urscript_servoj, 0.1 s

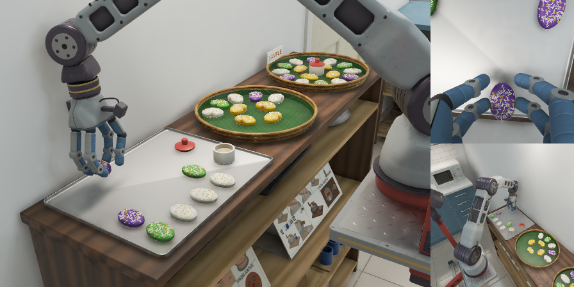R joints -31 44 79 3 64 -67, 815 334 56, -13 -1 -99, -11 99 0, 31, tips 18 -23 147, 18 23 146, -18 24 147, -18 -24 147. Torso joints 418. Camera 139 914 544, 50 -73 -46, -83 -56 -3
servoj([-0.5353, 0.7654, 1.3789, 0.0596, 1.1124, -1.1705])
rq_move(193)
set_thumb([0.018, -0.023, 0.147])
set_index([0.018, 0.023, 0.146])
set_middle([-0.018, 0.024, 0.147])
set_ring([-0.018, -0.024, 0.147])
set_torso([0.418])

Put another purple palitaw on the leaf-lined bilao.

servoj([-0.5354, 0.7548, 1.3700, 0.0589, 1.1330, -1.1691])
rq_move(194)
set_thumb([0.018, -0.024, 0.147])
set_middle([-0.018, 0.021, 0.146])
set_ring([-0.018, -0.022, 0.147])
